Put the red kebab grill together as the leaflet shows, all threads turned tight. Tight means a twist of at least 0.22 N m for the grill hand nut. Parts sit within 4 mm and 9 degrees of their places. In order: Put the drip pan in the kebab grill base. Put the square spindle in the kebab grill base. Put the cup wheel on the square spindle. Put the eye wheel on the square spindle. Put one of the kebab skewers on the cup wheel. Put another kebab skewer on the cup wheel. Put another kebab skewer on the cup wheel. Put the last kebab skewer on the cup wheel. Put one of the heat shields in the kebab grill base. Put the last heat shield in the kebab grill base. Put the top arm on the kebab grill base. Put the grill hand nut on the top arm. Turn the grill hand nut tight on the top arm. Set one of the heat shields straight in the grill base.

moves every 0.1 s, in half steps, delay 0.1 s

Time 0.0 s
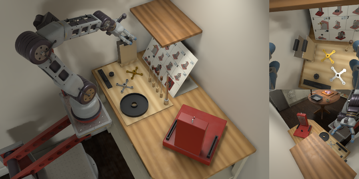C550 R473753571537573557560528425126t518426647i518574647m482574647r482426647e392684464

hold
B496500500
B484500500
B469500500
B455500501
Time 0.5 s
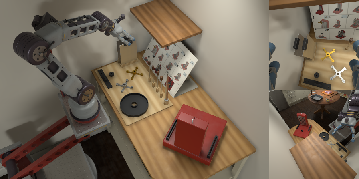C550 R470753570537573557560528425126t518426647i518574647m482574647r482426647e390684463

B445500501
B439500501
B439500500
B444500500
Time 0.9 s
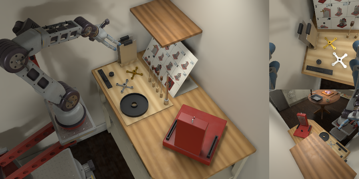C550 R446753558537573557560528425126t518426647i518574647m482574647r482426647e365684450

B454500500
B466500501
B481500501
hold
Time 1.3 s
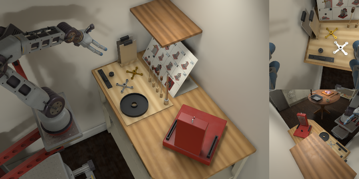C550 R433753551537573557560528425126t518426647i518574647m482574647r482426647e353684444

hold
hold
hold
hold
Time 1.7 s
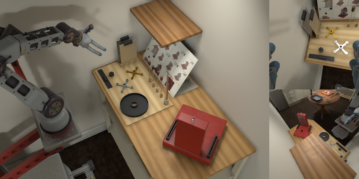C550 R433753551537573557560528425126t518426647i518574647m482574647r482426647e352684443

R512512497503506503500t500502500i500499500m500499500r500501500
R526528494509512505500t500505500i500495500m500495500r500505500
R542546492511520506500t500508500i500492500m500492500r500508500
R554558490514528508500t500510500i500490500m500490500r500510500
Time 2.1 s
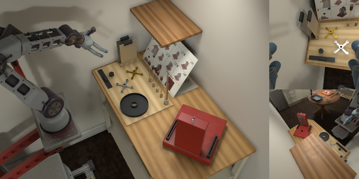C550 R436757550538572558555533423124t518430647i518570647m482570647r482430647e352683445

R564568488512534508500t500510500i500490500m500490500r500510500
R570572486509536507500t500508500i500490500m500490500r500510500
R572576487509536505500t500506500i500489500m500489500r500511500
R574576486508538503500t500505500i500489500m500489500r500511500
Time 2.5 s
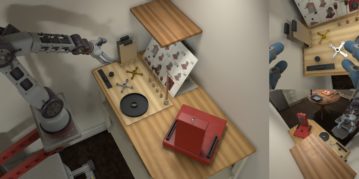C550 R452773548549570553531543415097t518443647i518556647m482556647r482444647e362679460

R573576484505536502500t500506500i500489500m500489500r500511500
R573578482504534500500t500507500i500489500m500489500r500511500
R570582481504534499500t500507500i500489500m500489500r500511500
R567582478501534497500t500508500i500496500m500496500r500504500
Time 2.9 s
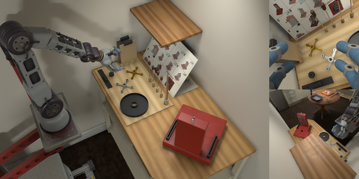C550 R465786545558569543511546412078t518450647i518544647m482544647r482456647e374677471

R559584475496534495500t500508500i500496500m500496500r500504500
R550582470491534493500t500509500i500497500m500497500r500503500
R537578468484532491500t500500499i500494499m500494499r500506499
R525570466477530490500t500511498i500478496m500478496r500522496
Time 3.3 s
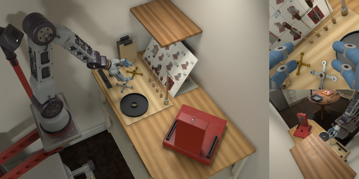C550 R478806538570568522488541410062t518460647i518538647m482538647r482462647e397681492

R515564466473526491500t500502500i500499500m500499500r500501500
R506558465471524492500t500503501
R499552464469522493500
R492548464467520493500i500505500m500505500r500495500
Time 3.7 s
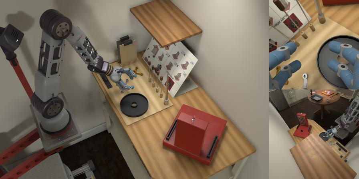C550 R480817530575566499476526407054t518463647i518534647m482534647r482466647e406687503

R491542467468518495500
R490540469471516496500
R493540471476514499500
R499542477480510499500
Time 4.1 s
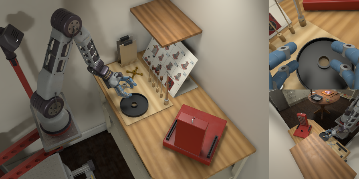C550 R478827522576560474464505407057t518463647i518537647m482537647r482463646e415697519

R508542482488506498500
R513540489
R508526493498502501500
R503510497
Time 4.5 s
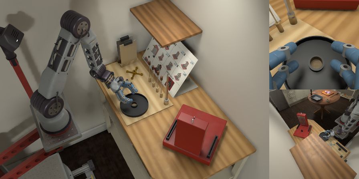C550 R480834519575558468461500408057t518463647i518537646m482537646r482463646e422704526

hold
hold
hold
R504514499
R507528495
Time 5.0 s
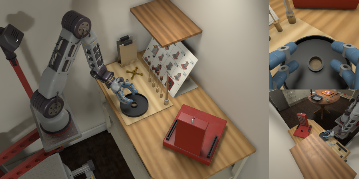C550 R480835519575558468461500408057t518463647i518537646m482537646r482463646e422705526

R512538491
R513538490
R516536492
R512526493
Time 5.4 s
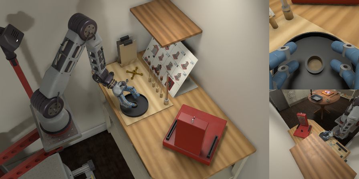C550 R483843517575558468461500408057t518463647i518537646m482537646r482463646e429712529

R507514497
hold
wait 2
R500502500
R500508500
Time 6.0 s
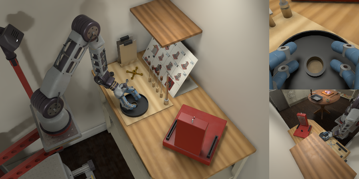C550 R484845517575558468461500408057t518463647i518537646m482537646r482463646e431714530

R500512500
R500512500
R500512500
R500512500
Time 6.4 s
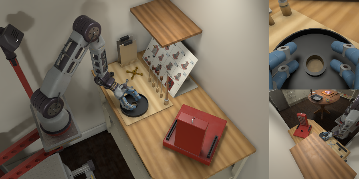C550 R484847517575558468461500408057t518463647i518537646m482537646r482463646e432716531

R500500500
hold
Rr500500501
hold
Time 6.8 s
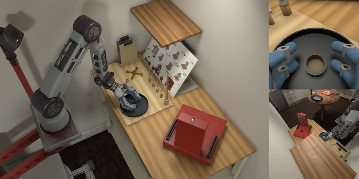C550 R484847517575558468461500408057t518463647i518537646m482537646r482463646e432716531

hold
hold
R502496499
R500494500
R500494500
